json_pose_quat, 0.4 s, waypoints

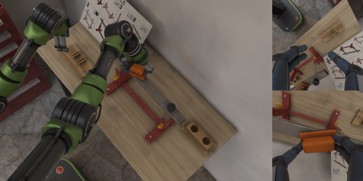R 688 53 290, 9 4 -99, -37 93 1, 63, tips 0 -39 144, 12 42 146, -12 42 146. L 524 305 352, 0 -1 -100, 71 71 -1, 49, tips 0 34 145, 12 -33 146, -12 -33 147. Base. Camera 299 -334 1270, 30 29 -91, 76 -65 4
{"right": {"position": [0.688, 0.053, 0.290], "rotation": [0.049, -0.191, 0.980, 0.013], "gripper": 0.063, "thumb": [0.000, -0.039, 0.144], "index": [0.012, 0.042, 0.146], "middle": [-0.012, 0.042, 0.146]}, "left": {"position": [0.524, 0.305, 0.352], "rotation": [0.000, -0.382, -0.924, 0.003], "gripper": 0.049, "thumb": [0.000, 0.034, 0.145], "index": [0.012, -0.033, 0.146], "middle": [-0.012, -0.033, 0.147]}, "base": [0.000, 0.000, 0.000]}

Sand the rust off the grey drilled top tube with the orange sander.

{"right": {"position": [0.686, -0.060, 0.284], "rotation": [0.048, -0.190, 0.981, 0.009], "gripper": 0.049, "thumb": [0.000, -0.008, 0.136], "index": [0.012, 0.015, 0.141], "middle": [-0.012, 0.015, 0.141]}, "left": {"position": [0.524, 0.304, 0.352], "rotation": [0.001, -0.382, -0.924, 0.002], "gripper": 0.050, "index": [0.012, -0.033, 0.147]}}
